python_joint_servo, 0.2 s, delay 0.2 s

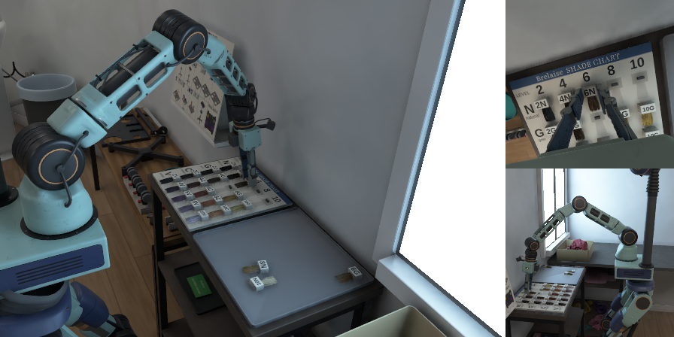R joints -11 53 18 82 -27 42 -138, 608 217 39, 14 -1 -99, -3 -100 1, 31. Torso joints 361. Base. Camera -31 -864 760, 45 75 -48, 87 -49 5
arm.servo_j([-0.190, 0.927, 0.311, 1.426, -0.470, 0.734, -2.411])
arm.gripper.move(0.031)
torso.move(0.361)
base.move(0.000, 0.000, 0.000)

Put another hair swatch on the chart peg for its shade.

arm.servo_j([-0.190, 0.928, 0.309, 1.429, -0.471, 0.729, -2.409])
arm.gripper.move(0.042)
